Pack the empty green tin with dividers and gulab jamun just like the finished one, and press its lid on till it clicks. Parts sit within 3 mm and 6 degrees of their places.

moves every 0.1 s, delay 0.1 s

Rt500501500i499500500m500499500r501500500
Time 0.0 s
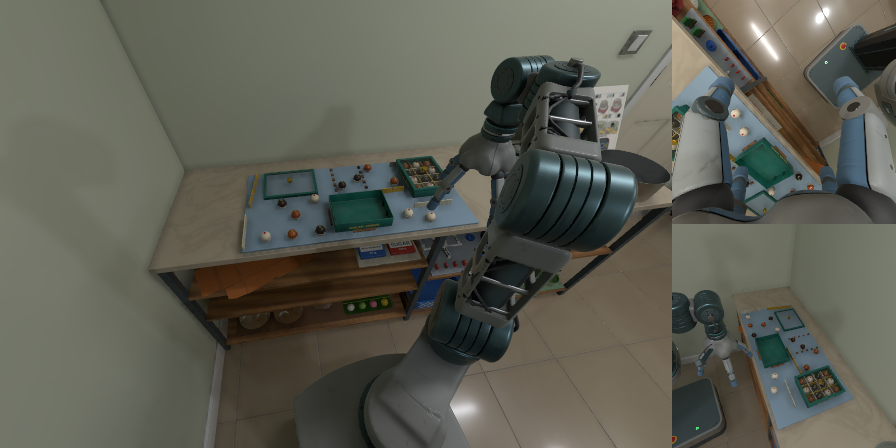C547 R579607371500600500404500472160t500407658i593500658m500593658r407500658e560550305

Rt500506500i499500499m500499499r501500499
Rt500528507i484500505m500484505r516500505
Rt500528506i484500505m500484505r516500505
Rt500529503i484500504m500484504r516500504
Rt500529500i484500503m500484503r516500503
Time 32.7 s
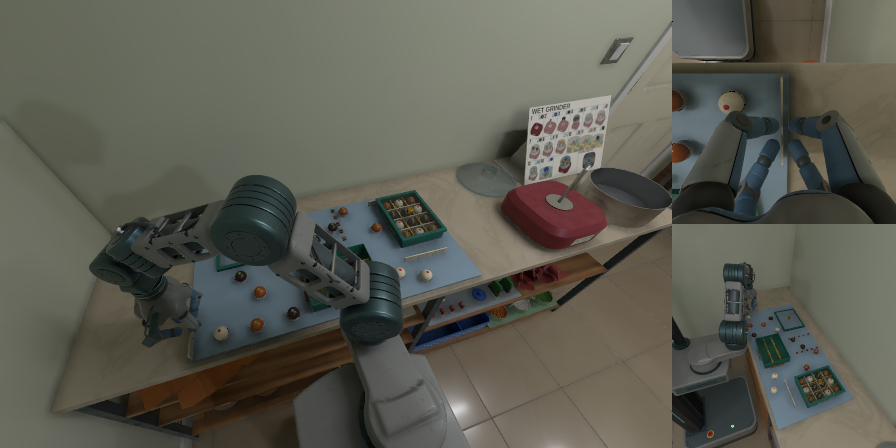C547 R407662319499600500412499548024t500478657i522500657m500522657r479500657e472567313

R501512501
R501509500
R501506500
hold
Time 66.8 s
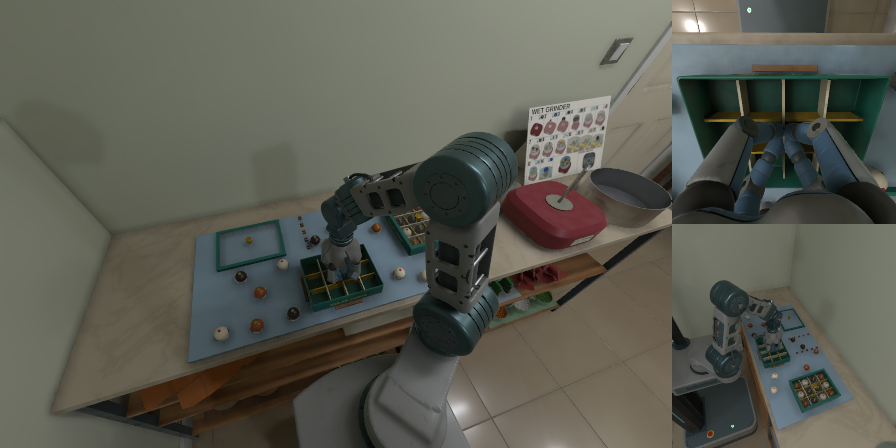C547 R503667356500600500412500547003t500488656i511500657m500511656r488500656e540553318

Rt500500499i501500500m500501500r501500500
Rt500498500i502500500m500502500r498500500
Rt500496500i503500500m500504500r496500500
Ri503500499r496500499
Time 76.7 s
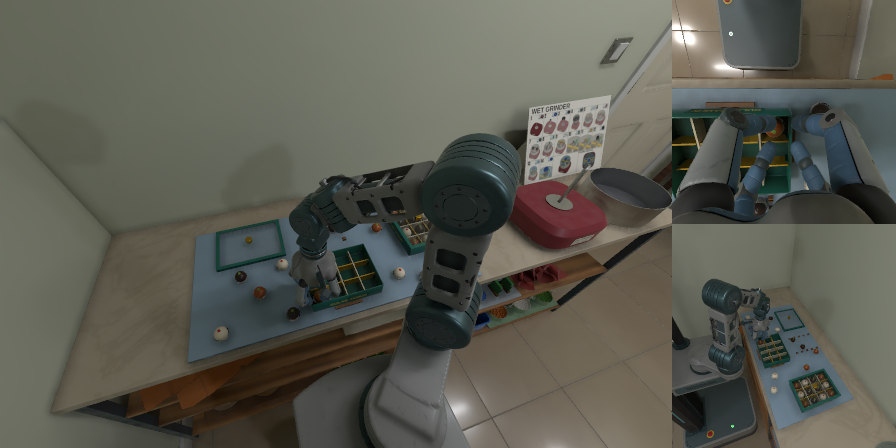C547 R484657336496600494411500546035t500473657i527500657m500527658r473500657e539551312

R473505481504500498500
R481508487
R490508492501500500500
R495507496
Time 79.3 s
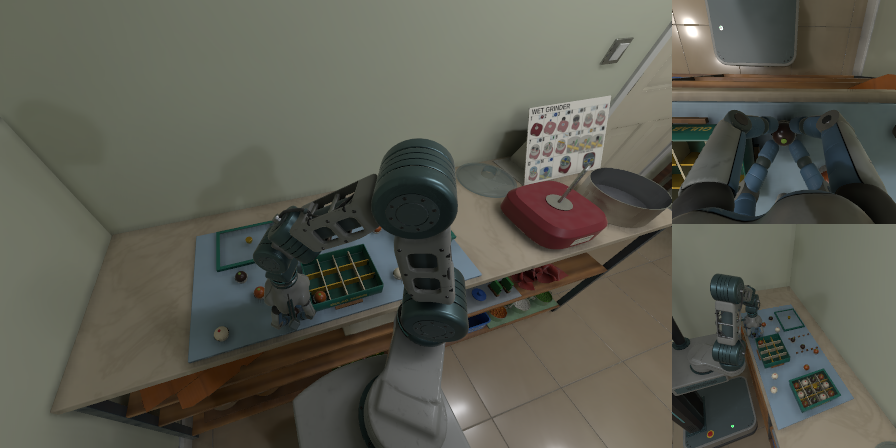C547 R471667328500600500412500547027t500477658i523500658m500523657r477500657e524554314

R503480502499500500500
R509474505498500500500
R523473513497500499500
R535477520495500498500
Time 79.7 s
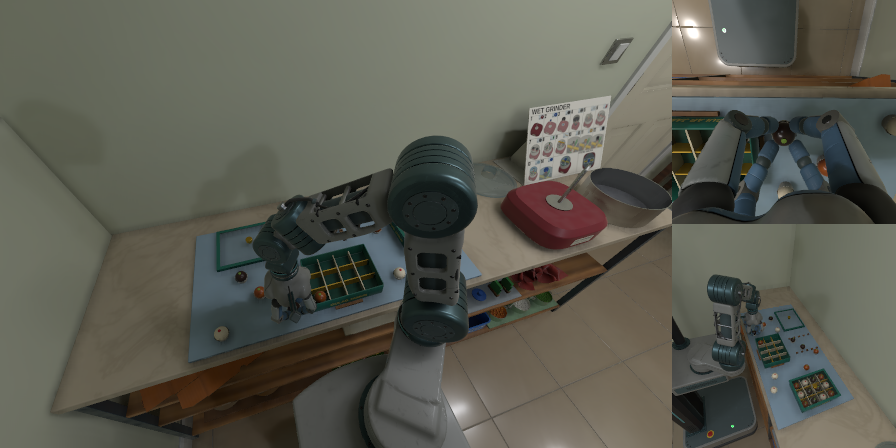C547 R472660329500600499411500547027t500477658i523500658m500523657r477500657e530552313

R545487526494500498500
R549497528495500498500
R544506524496500498500
R534513519
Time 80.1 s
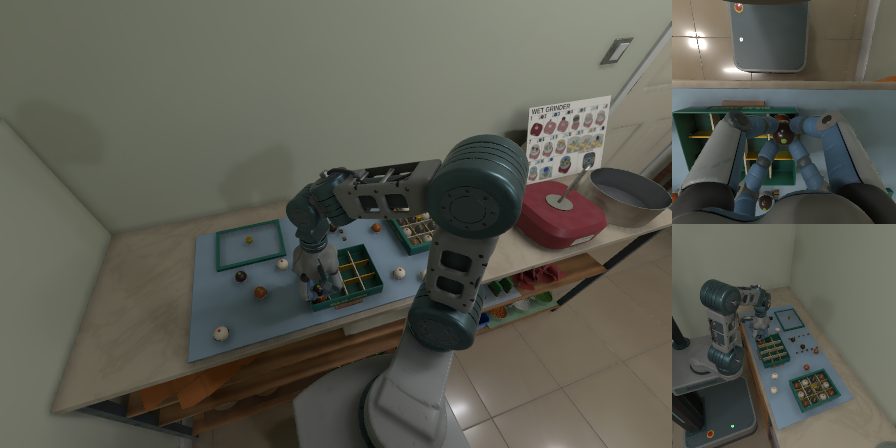C547 R491653339502600491412506546027t500477658i523500658m500523657r477500657e542551311

R519519511
R506521504
R500517500
R499511500
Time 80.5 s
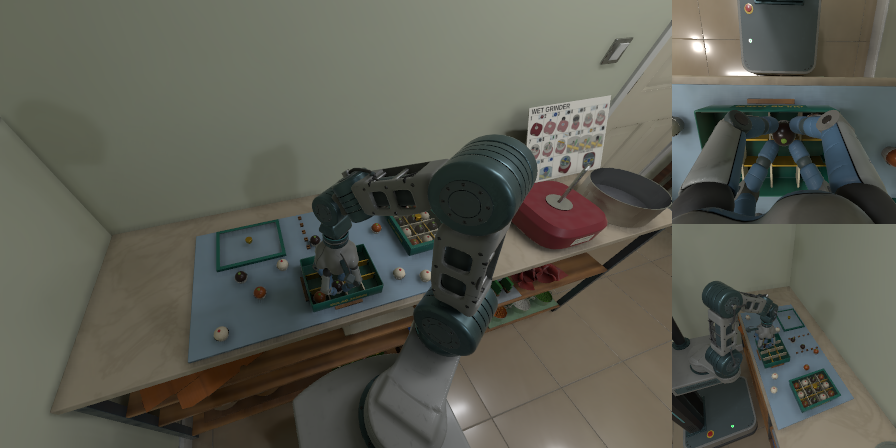C547 R500660344503599489412507546027t500477658i523500658m500523657r477500657e542552314

R500505499500500500500
hold
hold
hold
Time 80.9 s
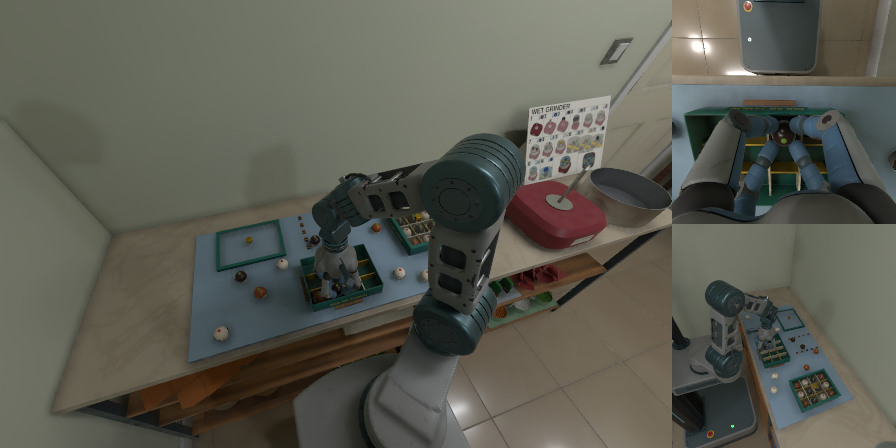C547 R500663344503599489412507546027t500477658i523500658m500523657r477500657e541552315

Rt500501499i498500499m500498499r502500499
Rt500499500i501500500m500501500r501500500
Rt500498500i502500500m500502500r498500500
Rt500498500i502500500m500503500r497500500
Rt500498500
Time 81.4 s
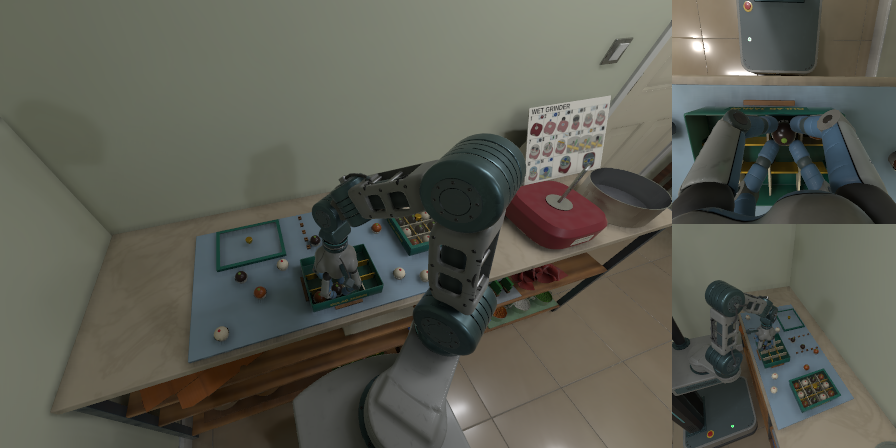C547 R500663344503599489412507546029t500475658i525500658m500524657r477500657e541552315

Ri501500500
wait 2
R501501501t500505500i494500500m500492501r508500501
hold
Rt500505500i494500500m500496501r503500501
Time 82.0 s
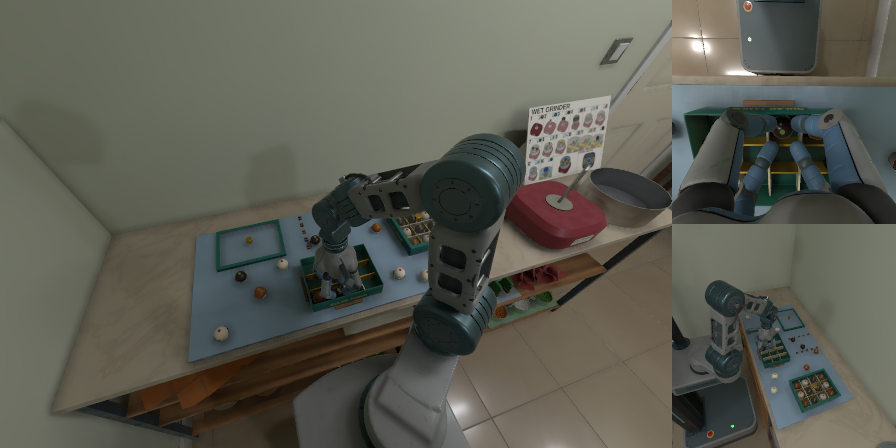C547 R500663344503599489412507546030t500475658i525500658m500524657r476500657e541552315

R501501500t500505500i495500500m500497500r503500500
R501500498t500502499i497500499m500496499r503500499
R501500497t500503499i495500498m500494498r506500498
Rt500503499i495500498m500494498r506500498
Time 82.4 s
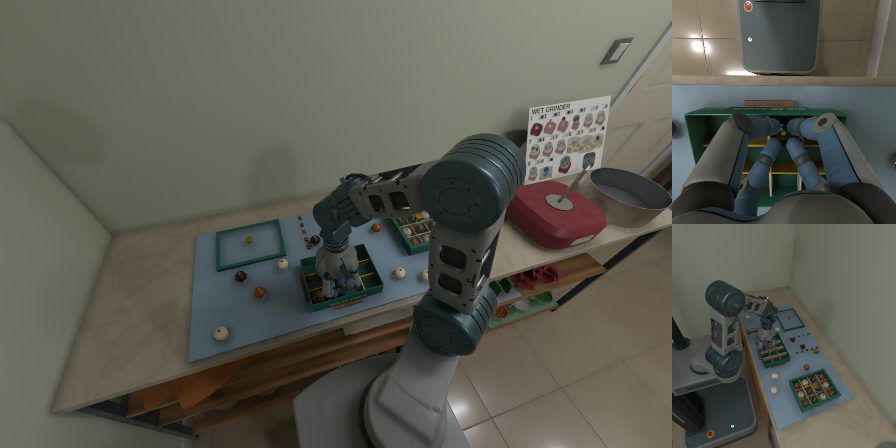C547 R501663344503599489412508546018t500481658i519500658m500517657r482500657e541552315

R499500500
R498500500
R498500500m500499499
Rr502500499
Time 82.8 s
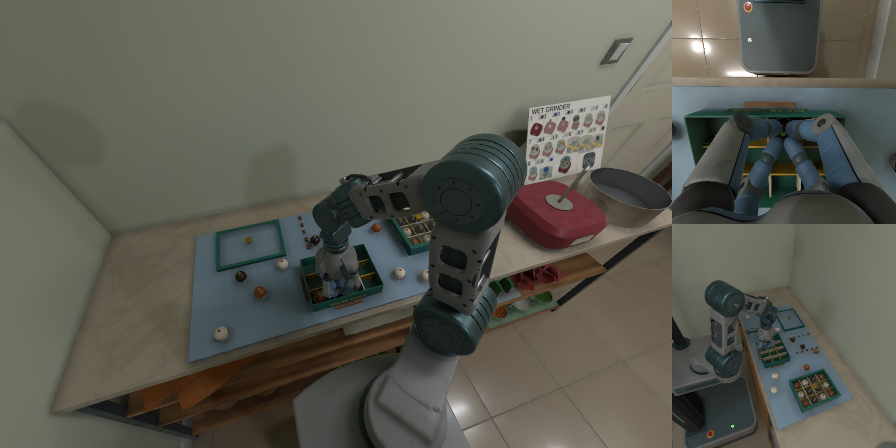C547 R501663343503599489412508546012t500482657i516500657m500513656r486500656e541552315

Rt500501499
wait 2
R500499501i499500500r501500500
R500496501t500500501i501500500r499500500
R500490500t500497500i502500500m500503500r498500500
R503486500t500491501i509500501m500511501r489500501
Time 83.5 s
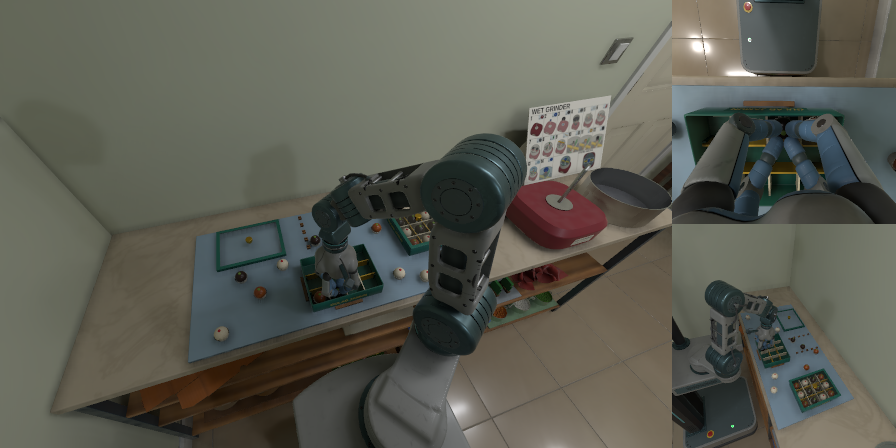C547 R500663343503599489412508546011t500483656i516500657m500513656r486500656e541552314

R519487504t500491501i510500501m500513502r488500501
R537492508501500500500
R551496510502500501500t500497500i505500500m500506501r495500500
R556498512503500501500
